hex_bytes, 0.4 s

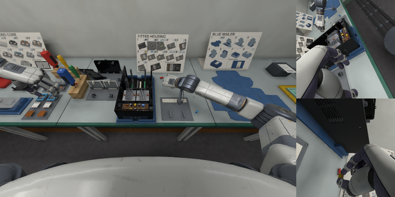R 146 519 489, 22 76 61, -94 -1 34, 2, tips 16 32 124, 16 55 125, 7 44 67, -10 41 60, -21 41 54. L -429 336 267, 0 100 0, -100 0 -9, 54, tips 15 -12 124, 24 -81 126, 6 -82 126, -10 -40 66, -21 -39 59. Base. Head 0 54. Camera 614, 0 81 58, 100 0 0

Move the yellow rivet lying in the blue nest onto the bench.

74A7DA942A47807AC3FFF800800800800800800800800800800800800800800800800800800800800800700800800800800800800800800800800800800800800800800800800800800
